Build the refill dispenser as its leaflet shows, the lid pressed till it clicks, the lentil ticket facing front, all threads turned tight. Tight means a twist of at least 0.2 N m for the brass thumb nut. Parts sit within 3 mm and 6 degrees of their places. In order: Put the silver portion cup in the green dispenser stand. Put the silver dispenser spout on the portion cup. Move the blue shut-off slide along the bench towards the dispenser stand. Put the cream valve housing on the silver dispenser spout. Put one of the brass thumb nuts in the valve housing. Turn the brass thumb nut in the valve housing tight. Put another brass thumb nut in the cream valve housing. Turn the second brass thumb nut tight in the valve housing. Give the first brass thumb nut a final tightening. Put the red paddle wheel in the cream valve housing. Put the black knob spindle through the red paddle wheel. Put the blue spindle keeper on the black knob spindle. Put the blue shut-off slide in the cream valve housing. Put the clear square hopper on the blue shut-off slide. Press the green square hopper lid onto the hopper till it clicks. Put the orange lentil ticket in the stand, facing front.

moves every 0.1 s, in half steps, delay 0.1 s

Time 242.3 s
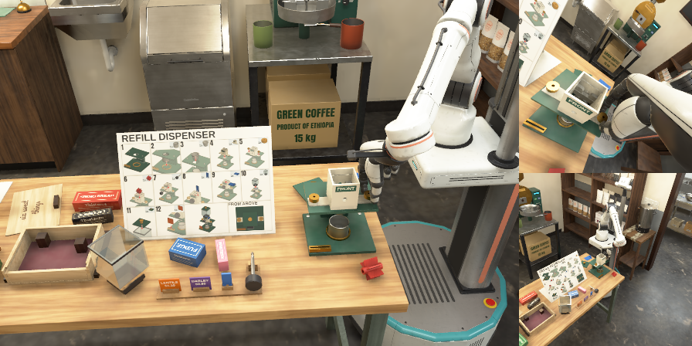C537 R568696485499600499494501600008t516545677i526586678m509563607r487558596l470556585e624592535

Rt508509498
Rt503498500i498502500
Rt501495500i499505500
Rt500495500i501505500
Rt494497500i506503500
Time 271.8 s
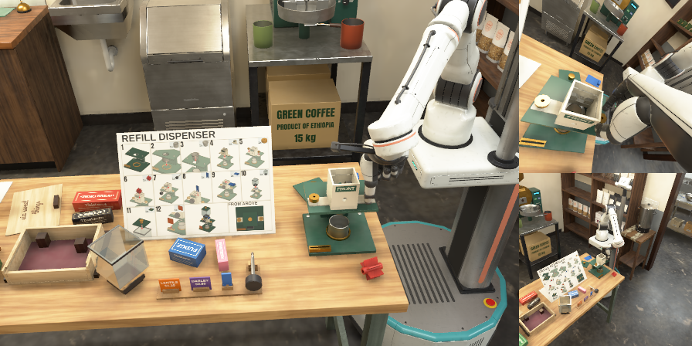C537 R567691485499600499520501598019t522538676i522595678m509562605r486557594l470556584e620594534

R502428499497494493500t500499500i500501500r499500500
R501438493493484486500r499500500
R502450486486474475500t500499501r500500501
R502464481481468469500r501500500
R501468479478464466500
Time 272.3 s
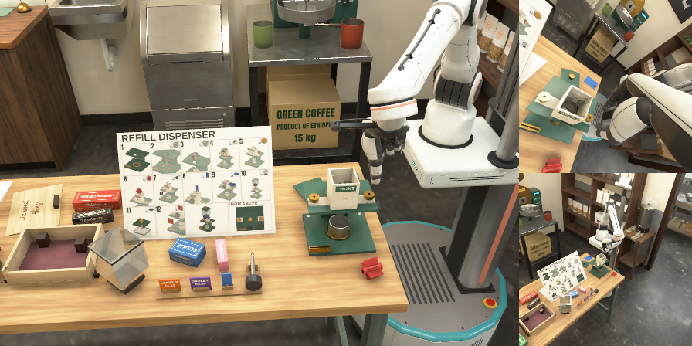C537 R569676481517598491503509600020t521538677i522595678m509562605r486557594l469556585e621592537

R501472479476462467500
R502472481475462470500
R503474483474460472500
R502474486472460473500
R500472487470458474500
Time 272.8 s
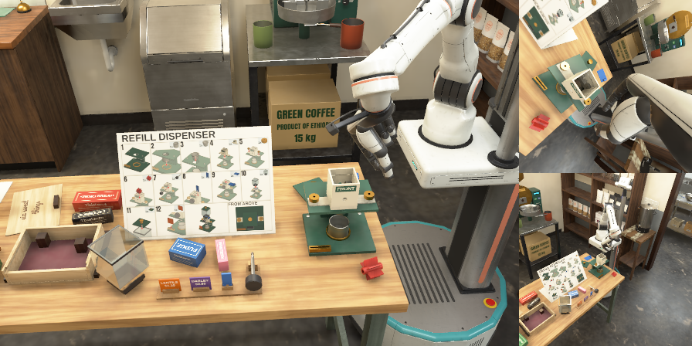C537 R571668475550585483473534590019t521538677i522595678m509562605r486557594l470556585e618592539

R499472489469458477500
R500474491470458479500
R499474494469458481500
R498474496470458483500
R497472499468458484500
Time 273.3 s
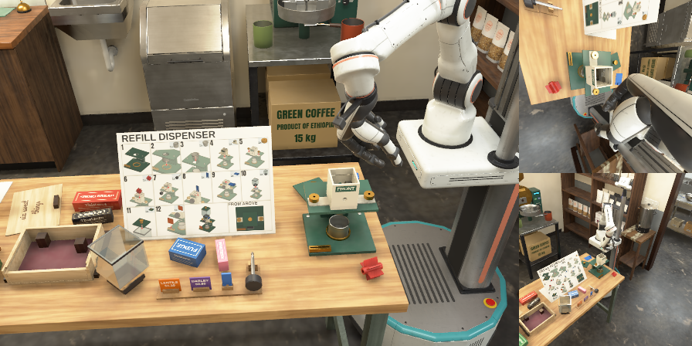C537 R572660473572568487451563560019t521538677i522595678m509562605r486557594l470556585e615593541

R494474501467458487500
R493476503468456488500
R494476505469456490500
R492478506467456491500
R490480507465458492500
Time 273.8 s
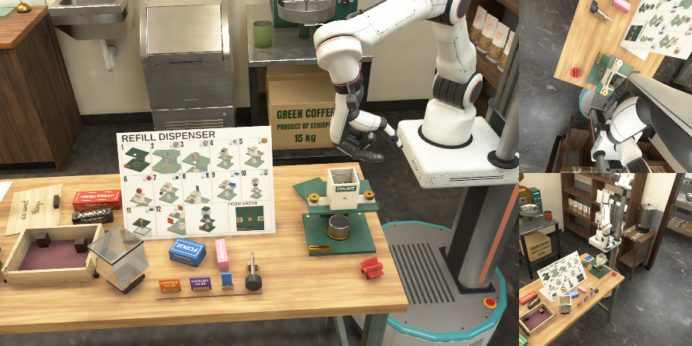C537 R570654474582557503443581516019t521538677i522595678m509562605r486557594l470556585e612593543

R486482509466458494500
R487482510468458497500
R485484511467456500500
R484488514467456500500
R481490516465456501500
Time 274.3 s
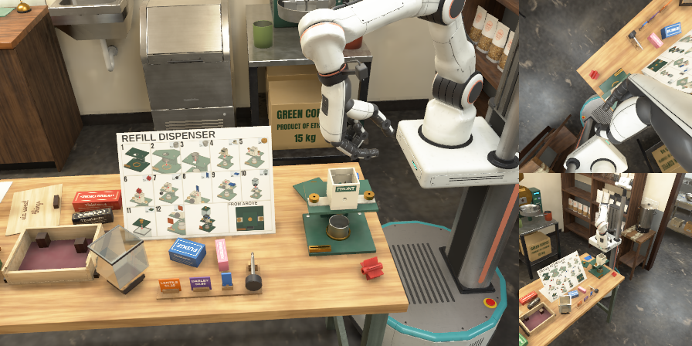C537 R565650477579558521450580466019t521538677i522595678m509562605r486557594l470556585e609593545

R480494514466458503500
R477496513466458507500
R475498514467458509500
R474500515467458509500
R471504514466458512500
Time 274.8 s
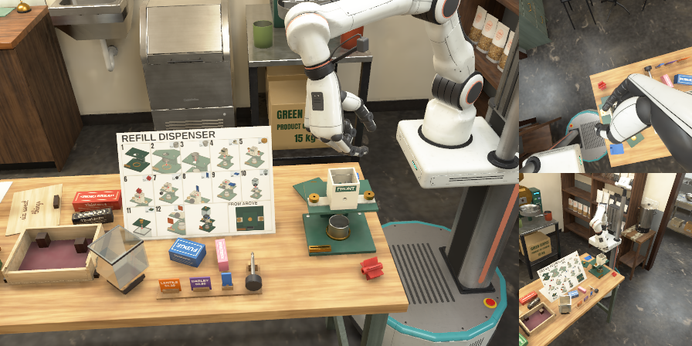C537 R558650480566568531467563430019t521538677i522595678m509562605r486557594l470556585e608594547

R470508512466460512500
R469512510467460513500
R467516509466460518500
R464520508467460520500
R462524509465462521500
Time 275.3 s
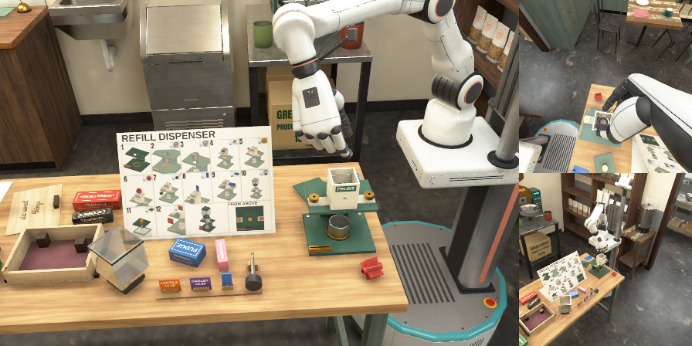C537 R548654482543586529494534406019t521538677i522595678m509562605r486557594l470556585e605594550

R460530505466464522500
R460536505468464526500
R464542504470468525500
R467548505473474523500
R473552504479480521500
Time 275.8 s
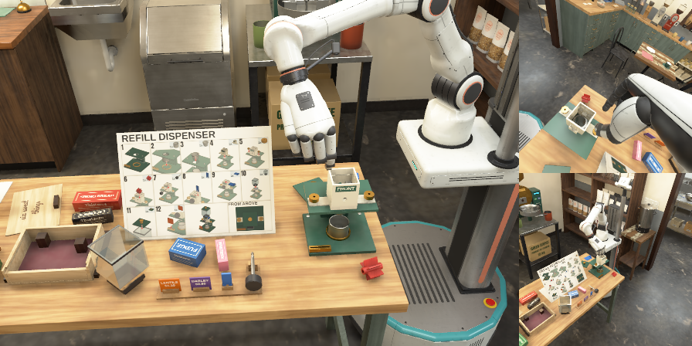C537 R535665481516598512523508403019t522538677i522595678m509562605r486557594l470556585e604594553

R480552505484484518500
R489550505487490515500
R496548506490494511500
R502548508493496510500
R506546508496498506500
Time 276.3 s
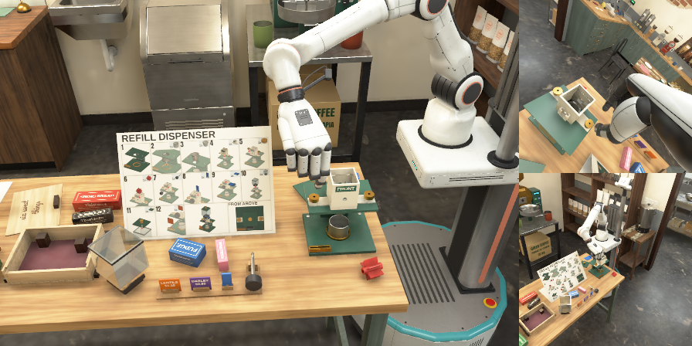C537 R530681481501600500534499406019t521538677i522595678m509562605r486557594l470556585e604593555

R509542509497500504500
R511538510
R511524508
R506508504
R504500503
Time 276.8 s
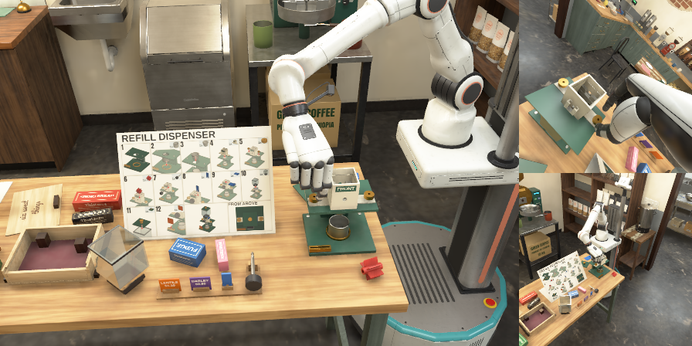C537 R531690483500600499534499406019t522538677i522595678m509562605r486557594l470556585e604593555

hold
hold
R501498502
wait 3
R502508504501500502500
R504518503503500501500
R504522503
R504518503
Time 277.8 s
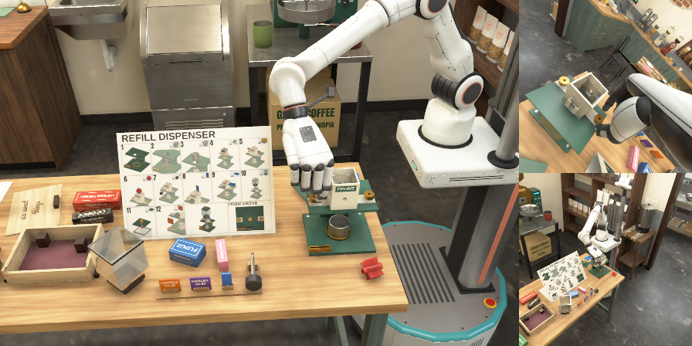C537 R531692483499600500534500406019t522538677i522595678m509562605r486557594l470556585e604593555

R502514504
R502510504
hold
R504500503
hold
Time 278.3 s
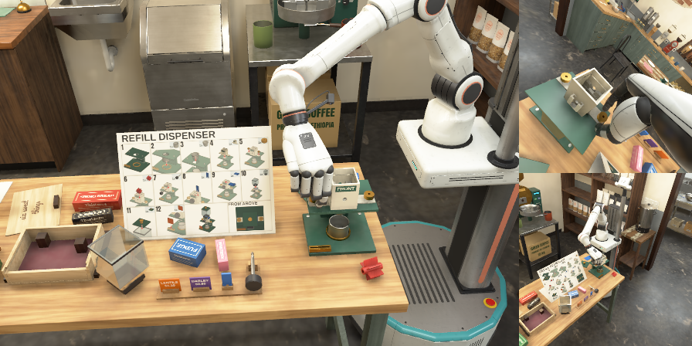C537 R531696483499600500534500406019t522538677i522595678m509562605r486557594l470556585e603594554

hold
hold
Rt500505500i500496500
hold
Rt500505500i500496500
Rt500504500i500496500
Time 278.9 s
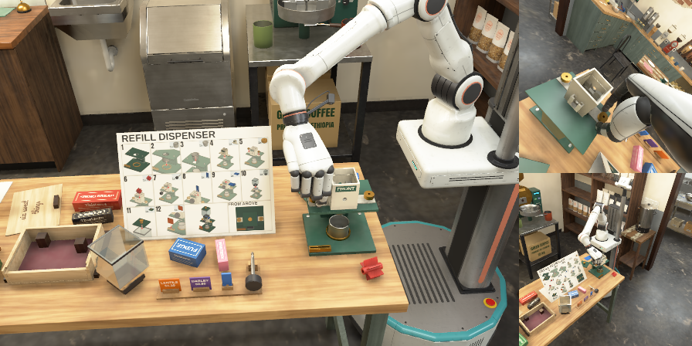C537 R531696483499600500534500406013t522542677i522592678m509562605r486557594l470556585e603594554

Rt500504500i500496500
Rt500505500i500495500
Rt500501500i499500500
Rt500511497i501489497m500500498r500500498l501500498
Rt502523492i504478492m500499495r500500496l501500496
Rt503531488i505471488r500500496
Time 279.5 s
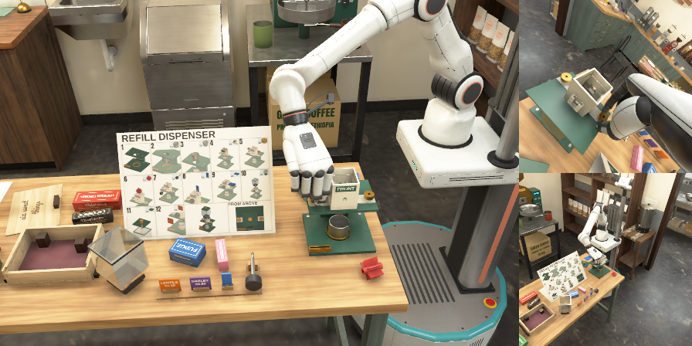C537 R531696483499600500534500406007t522547677i522587678m509562603r486557592l470556583e603594554

Rm500500495r500500496l501501496
Rt502531489i505471489m500500495r500500496l501501496
Rr500500496
Rm500500496r499501496l500501497
Rm500500496r499501496l500501497
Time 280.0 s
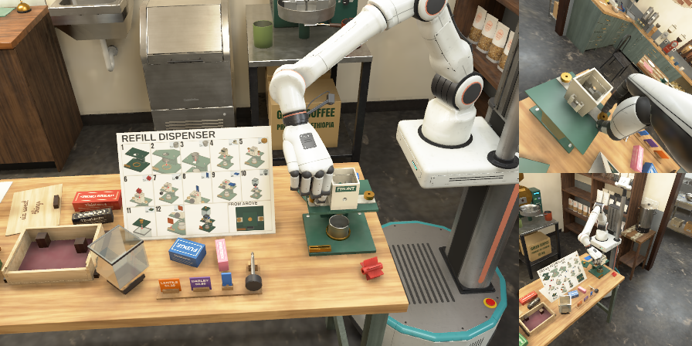C537 R531696483499600500534500406006t522547677i522587678m509562596r486557585l470557577e603594554

hold
Rm500500496r500501497l500501497
R503496501
Rm500501497r500502498l500501498
hold
